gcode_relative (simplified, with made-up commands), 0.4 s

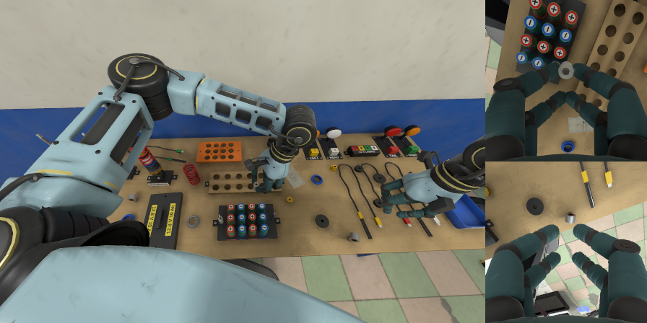R 391 -301 1039, 0 0 -100, -2 -100 0, 14, tips 18 -15 131, 19 15 131, -19 15 131, -19 -14 131. L 362 42 1007, -14 21 -97, 77 64 3, 10, tips 18 13 131, 19 -13 131, -19 -6 130, -19 5 130. Base. Camera 123 22 1446, 55 19 -81, 32 -95 0

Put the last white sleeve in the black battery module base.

T1 G91 G1 X0.0 Y-0.4 Z-0.1 A0.0 B0.0 C0.0 S14.7
T2 G91 G1 X-20.2 Y-56.5 Z-43.7 A1.5 B2.2 C-12.4 S0.0
